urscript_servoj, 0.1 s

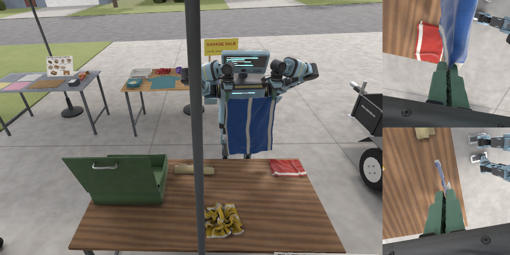R joints 146 32 -96 96 -49 105 -24, 353 -148 557, 1 -1 -100, -100 -1 -1, 2. L joints 148 33 -97 96 -48 105 -24, 352 152 560, 1 2 -100, -100 0 -1, 3. Torso joints 511. Base. Camera 1727 -293 1265, -83 -6 -56, -4 100 -5
servoj([2.5476, 0.5666, -1.6720, 1.6673, -0.8513, 1.8374, -0.4213]) # right
rq_move(249) # right
servoj([2.5755, 0.5708, -1.7001, 1.6723, -0.8429, 1.8326, -0.4194]) # left
rq_move(249) # left
set_torso([0.511])
set_base([0.000, 0.000, 0.0000])

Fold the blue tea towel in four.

servoj([2.5982, 0.6083, -1.6707, 1.7790, -0.7903, 1.8109, -0.3539]) # right
rq_move(255) # right
servoj([2.6243, 0.6083, -1.6929, 1.7782, -0.7794, 1.8050, -0.3597]) # left
set_base([0.000, 0.000, -0.0001])
